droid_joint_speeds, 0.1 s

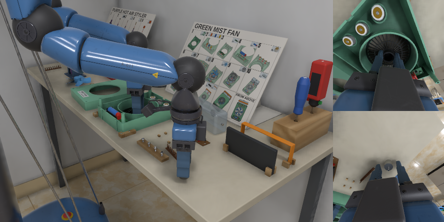R joints 31 -3 84 0 -81 0, 358 -383 33, 0 1 -100, -52 -86 0, 44. L joints -40 5 72 0 -78 8, 365 -22 24, -1 0 -100, -52 -86 0, 32. Torso joints 805. Base. Camera 85 -911 451, 36 83 -42, 92 -40 0

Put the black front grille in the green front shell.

[0.01, 0.00, -0.08, 0.00, 0.07, -0.01, 0.54, 0.00, 0.00, 0.00, 0.00, 0.00, 0.00, 0.76, 0.000, 0.000, 0.000, 0.00]
